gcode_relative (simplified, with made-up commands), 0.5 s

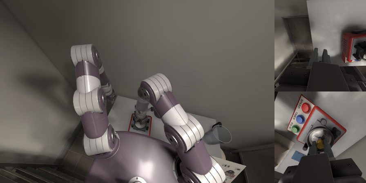R 294 77 194, 0 0 -100, 63 78 0, 24. L 368 341 251, 0 0 -100, -24 -97 0, 17. Base. Camera 13 22 970, 57 16 -81, 28 -96 0

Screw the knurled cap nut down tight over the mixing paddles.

T1 G91 G1 X-0.2 Y-0.3 Z-0.1 A0.1 B-0.1 C-58.0 S0.0
